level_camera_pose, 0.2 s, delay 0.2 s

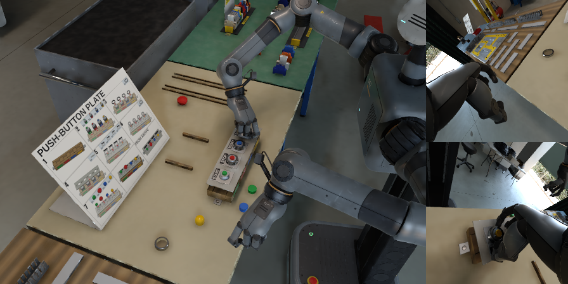R 110 928 977, 0 100 -2, 39 -2 -92, 18, tips 12 22 108, 26 70 109, 6 45 64, -14 43 56. L 90 840 514, 0 100 -1, 69 1 72, 29, tips 17 -15 108, 27 -77 109, 6 -44 75, -13 -40 67. Base. Camera 991, 0 71 71, 100 0 0
R527732494500600498539498408018t500500500i500500500m500500500r500500500 L523710379500600499569501572029t500500500i500500500m500500500r500500500 B500500500

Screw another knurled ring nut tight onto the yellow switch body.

R527732494500600498543498410004t512524490i498478489 L523710378500600499569501572029
